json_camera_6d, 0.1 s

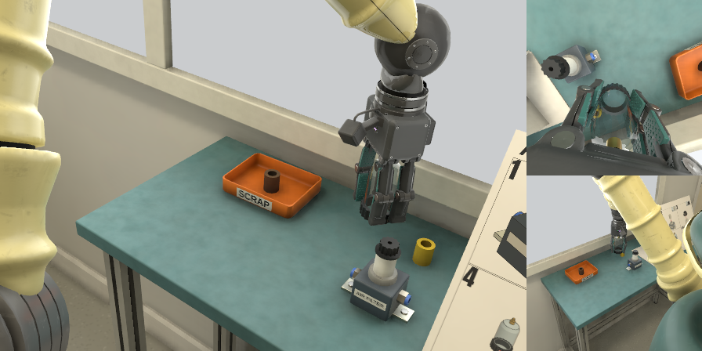R 164 34 790, -5 83 55, -23 -55 81, 46. Camera 1353, 5 -84 -54
{"arm": {"position": [0.164, 0.034, 0.790], "rotation": [-0.973, 0.084, -0.216, -0.227, -0.546, 0.807], "gripper": 0.046}}

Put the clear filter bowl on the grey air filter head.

{"arm": {"position": [0.164, 0.024, 0.740], "rotation": [-0.973, 0.081, -0.218, -0.226, -0.542, 0.809], "gripper": 0.036}}
